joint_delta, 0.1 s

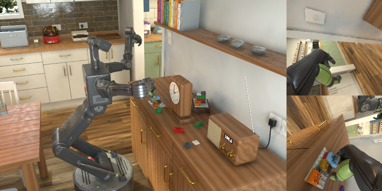R joints 116 59 -119 130 81 -31 -26, 421 -118 58, 54 1 -84, -4 100 -1, 26, tips 15 18 124, 14 75 125, 6 43 74, -10 40 66, -22 40 59. L joints 79 24 12 87 -23 -114 -55, 479 540 304, -8 61 -79, -99 -12 1, 26, tips 15 -18 124, 15 -75 126, 7 -43 74, -10 -40 66, -22 -39 59. Torso joints 332. Base. Camera -191 -1800 888, 27 87 -41, 95 -31 -2

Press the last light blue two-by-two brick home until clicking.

R485493489498474493517501t500500500i501500501m500500500r500500500l500500500 L501499499497500501501499t500500500i500500500m500500500r500500500l500500500 B500500500
